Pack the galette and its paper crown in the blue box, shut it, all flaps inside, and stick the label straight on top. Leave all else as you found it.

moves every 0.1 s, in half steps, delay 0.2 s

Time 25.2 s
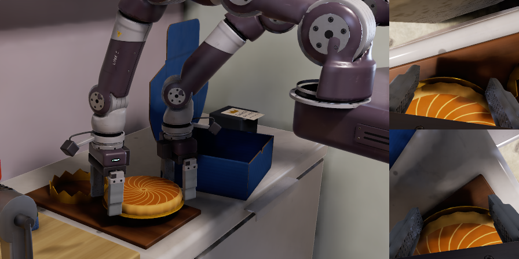C518 R495630531503600502550500413091e546526529 L460631509497600498450501587091e490511495

R496496499500500503497 L509498502500500500497
hold
R496496499500502503497 L508498500500500500497
L508498500
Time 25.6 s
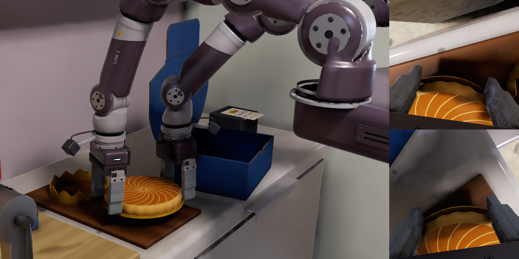C518 R495630531504600502550500413087e546526529 L460631509496600498450500587086e491510496

hold
R497496497500500503497 L508498500501502499497
hold
hold
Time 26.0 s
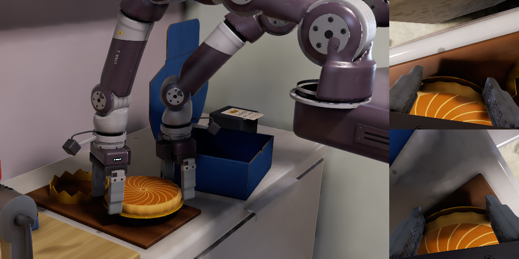C518 R495630530504600502550500413084e546527529 L460631509496600498450500587083e491510496

L510498501500500497500
R497494500 L510496501
R496488499 L510490501
R496478499 L510482501
R497472497500502503497 L510476501501500499497
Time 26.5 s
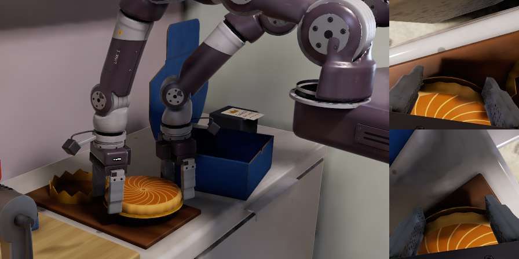C518 R495630530504600502550500413083e546527529 L460630509496600498450500587082e491510496

R497468497 L510474501
R496472496 L508476500
R494476498 L508482500
R496484499 L510490501
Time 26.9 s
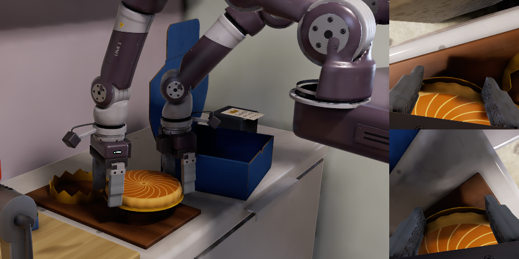C518 R495625530504600503549500413082e546522529 L460625509496600498450499587081e492506495

R496490499499500504497 L510494501
R496492499
hold
hold
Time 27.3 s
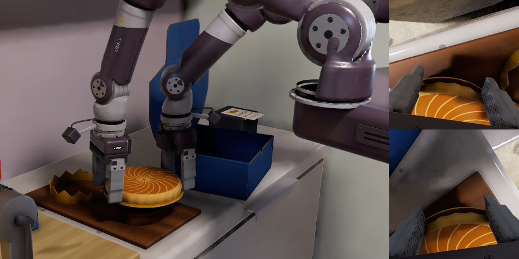C518 R495624530504600502550500413082e546521529 L460624509496600498450499586080e492505495

hold
R500490500 L513494501499500499500
R506486502499498501500 L520490502499498499500
R516480506500496503500 L531484504500496497500
R523474510499494504500 L541478505500494497500
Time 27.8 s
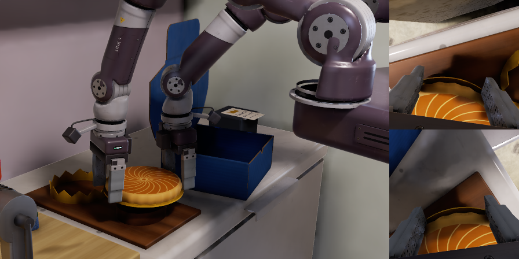C518 R496623531504600502550500413082e546519529 L461624509496600498449500586080e493504496

R529466515499492504500 L550472507501492499500
R535462521499490501500 L559468509501490499500
R541458529499486501500 L566466516500488497500
R544458534499486501500 L571464523500488497500
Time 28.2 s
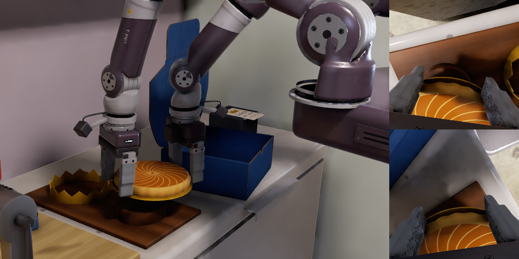C518 R502619534504600503554500416081e548509531 L468619510496600498445499583080e497497497

R543462541499486501500 L571466528501486499500
R541468547499484501500 L571472534501484499500
R536474553499484501500 L566478540503484497500
R533480559499484501500 L564484546503484497500
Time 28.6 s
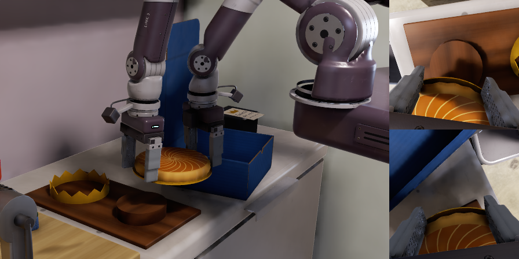C518 R512612542504600503563500422081e552498537 L480613515496600497436500577080e505489502

R529484563497482503500 L561490552503484497500
R525488568497482503500 L559494557501484499500
R523492571499484501500 L557494562501484499500
R523494571499484501500 L553496563504486498500
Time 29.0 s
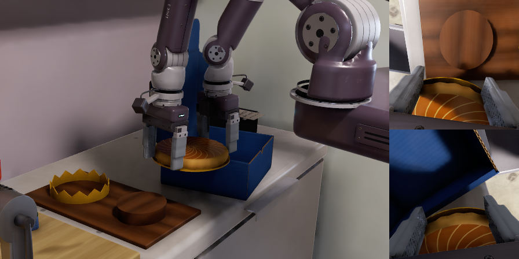C518 R519609555503600503573500431080e556494546 L491610524497600496427500568080e512487509

R518494570499484501500 L552496565504486498500
R515496570499484501500 L549496565504486498500
R514496571500484503500 L546496568504484498500
R514494571500484503500 L548496569504486498500
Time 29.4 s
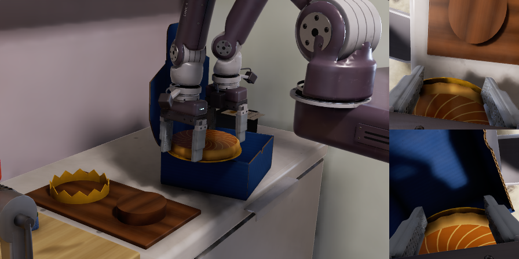C518 R524609571503600503581499441080e559494556 L501610536497600495419501558080e520489516

R517494571499484501500 L549496571504486498500
R518496570499484501500 L549496571504486498500
R516498563499486501500 L546494565506486500500
R514496553499488501500 L542494558506488500500
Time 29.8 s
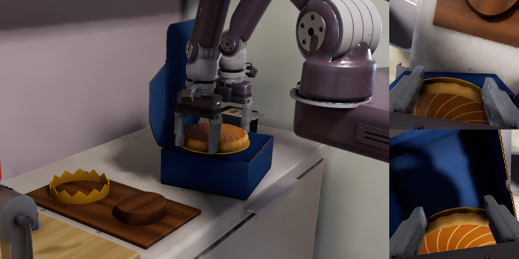C518 R527609585503600504587500450080e562495563 L508610547498600494413501549080e525491521

R512496543499490501500 L537494549506490500500
R509496532499492501500 L531494541507494498500
R507496519499494501500 L523494531505496497500
R505496510 L517496523504498498500
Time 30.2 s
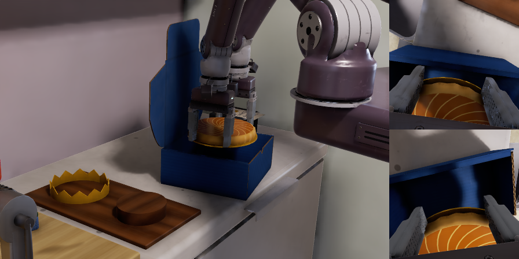C518 R531609598502600504592500460080e566497571 L516611558498600494408500539080e532493526

R501498501 L509494516
hold
hold
hold
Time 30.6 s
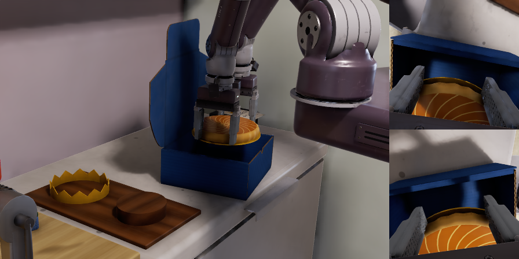C518 R532609603502600504593500463080e567498573 L519611561499600494407501537080e534495528

R495502493 L500500508
R491508495 L496506510
R487520497 L489518512
R483532498 L487528512
R484544497 L487540512
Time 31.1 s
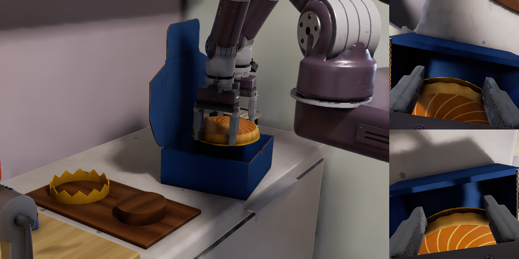C518 R531610603502600504593500463081e566500574 L518612562499600495407501537080e533497529

R487552497499500501500 L491550510
R493560493 L496556510
R497562492 L500558508
R500560492 L502556507
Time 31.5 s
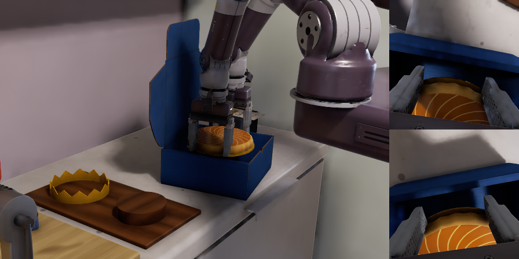C518 R529620604502600504593500462081e564511575 L515622563499600495407501537080e530507531

R500554492 L502552507
R500544492 L502542507
R498536493 L502532507
R498526493 L502522507
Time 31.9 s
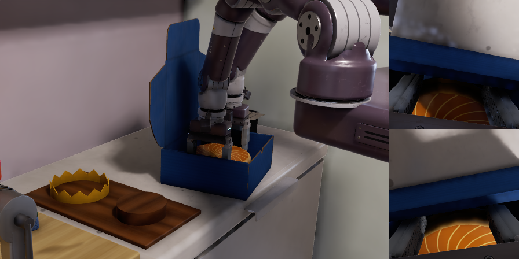C518 R529633604502600504593500462080e562521576 L515635563499600495407501537080e529517533

R500518492 L503516505
R500510492 L502508507
R500506492 L503502508
L502502507
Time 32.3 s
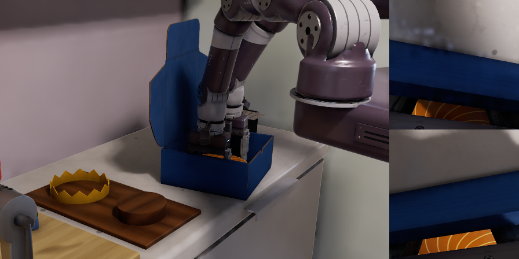C518 R528638605501600504593500462081e562526576 L515640563499600495407501537080e529521534

hold
L503502505
hold
R497498492497500500514 L503502505503500500514
R498496493 L502502504
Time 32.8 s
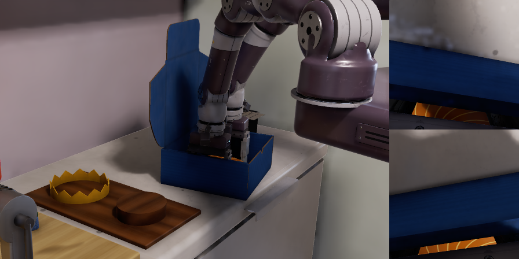C518 R529639605501600505593501462080e562526576 L515640563498600495407500537080e529522534

R501496496 L500500503
L499498499
R503494500 L500496497
R503490500 L500490497
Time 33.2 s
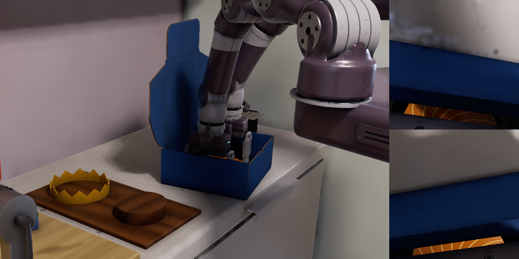C518 R528639605501600504593500463094e562527577 L515641563498600496407500537094e529522533

R503486500 L500482497
R501472499 L501464496501500499500
R503456497499500501500 L501446496
R501434496 L500424497503500500500
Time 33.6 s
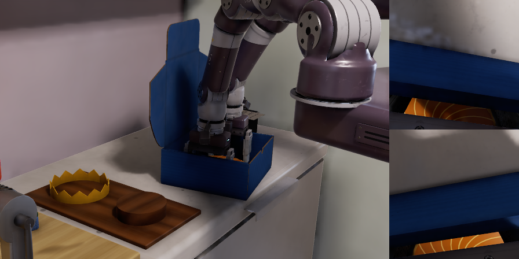C518 R529636605501600503593500462094e563524577 L515637563499600497407500537094e529518533

R504420496497502500500 L500414492504498498500
R505416494499508504500 L492414479504490498500
R509424492500514508500 L484426467506484500500
R508452494502512507500 L489456474503488500500
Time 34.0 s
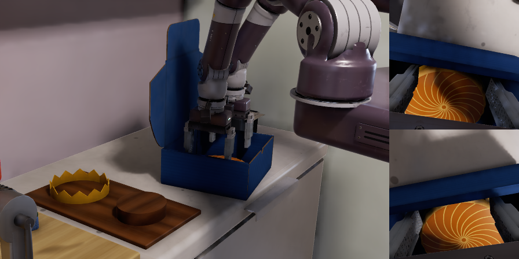C518 R529621605499600502592502460094e565509576 L514620562499600500406499534094e529502529

hold
hold
hold
R510490495502512504500e500504500 L490492481501488501460e488484495
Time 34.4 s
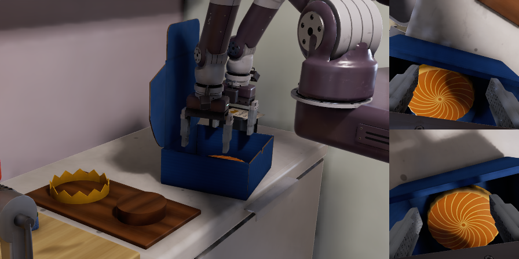C518 R530615604496600503589505456094e567503575 L513615558499600501404499529094e528497526

R523472486508530515500 L471478445507470504460
R529464483511538521500 L463474427510464504466
R526472483508534518500 L468482437507468504500
R519486488504526514500 L473492455504476501500
